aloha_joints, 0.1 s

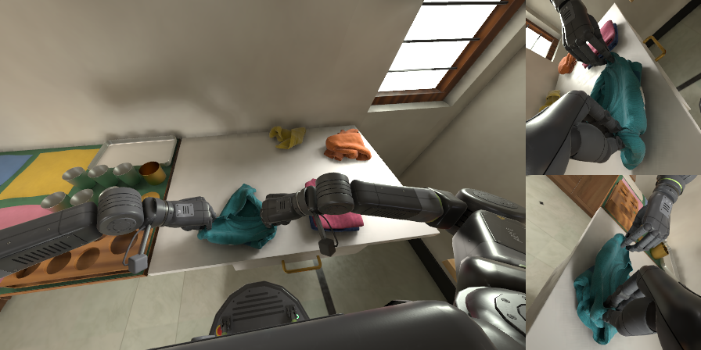R joints 54 54 -71 137 58 -55 -5, 305 -72 889, 18 4 -98, 15 99 7, 0, tips 16 42 124, 22 54 127, 2 47 125, -12 47 122, -28 49 109. L joints 62 64 -79 134 71 -45 -17, 324 122 885, 18 -5 -98, -15 99 -7, 0, tips 16 -38 125, 22 -53 126, 4 -50 127, -12 -47 121, -28 -49 109. Torso joints 294. Base. Head -8 48. Camera 88 -11 1380, 63 -9 -77, -14 -99 1
[1.083, 1.125, -1.383, 2.331, 1.236, -0.777, -0.293, 0.00, 0.016, -0.038, 0.125, 0.022, -0.053, 0.126, 0.004, -0.050, 0.127, -0.012, -0.047, 0.121, -0.028, -0.049, 0.109, 0.935, 0.944, -1.240, 2.398, 1.016, -0.961, -0.079, 0.00, 0.016, 0.042, 0.124, 0.022, 0.054, 0.127, 0.002, 0.047, 0.125, -0.012, 0.047, 0.122, -0.028, 0.049, 0.109, 0.294, 0.000, 0.000, 0.000, -0.140, 0.837]

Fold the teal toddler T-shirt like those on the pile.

[1.047, 1.128, -1.400, 2.322, 1.197, -0.749, -0.301, 0.00, 0.021, -0.084, 0.097, 0.017, -0.024, 0.111, 0.005, -0.036, 0.118, -0.012, -0.047, 0.121, -0.028, -0.049, 0.109, 0.890, 0.948, -1.265, 2.385, 0.966, -0.930, -0.099, 0.00, 0.022, 0.085, 0.098, 0.018, 0.024, 0.111, 0.005, 0.037, 0.118, -0.012, 0.047, 0.122, -0.028, 0.050, 0.109, 0.294, 0.000, 0.000, 0.000, -0.141, 0.837]
